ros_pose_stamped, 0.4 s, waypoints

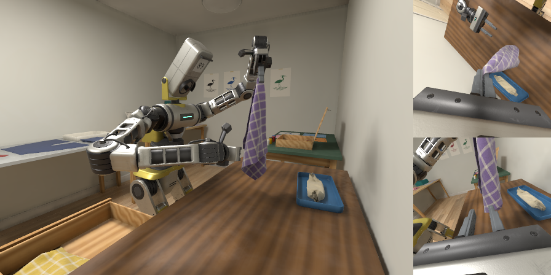R 402 -133 1017, 1 98 -19, 100 -1 0, 30. L 457 31 1291, 18 -50 -85, -30 79 -53, 2. Base. Camera 666 -860 1203, -46 87 -17, 89 46 0
right_pose: {position: {x: 0.4022, y: -0.1333, z: 1.0174}, orientation: {x: -0.547, y: -0.542, z: -0.454, w: 0.448}}
right_gripper: {position: 0.0296}
left_pose: {position: {x: 0.4571, y: 0.0313, z: 1.2909}, orientation: {x: -0.175, y: 0.945, z: -0.272, w: 0.047}}
left_gripper: {position: 0.0020}
base: {forward: 0.0000, left: 0.0000, turn_left: 0.000}

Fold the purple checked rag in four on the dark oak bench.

right_pose: {position: {x: 0.4016, y: -0.1271, z: 1.0163}, orientation: {x: -0.544, y: -0.538, z: -0.458, w: 0.453}}
left_pose: {position: {x: 0.4612, y: 0.0321, z: 1.2908}, orientation: {x: -0.104, y: 0.955, z: -0.275, w: 0.027}}
left_gripper: {position: 0.0000}
base: {forward: -0.0001, left: 0.0000, turn_left: 0.000}
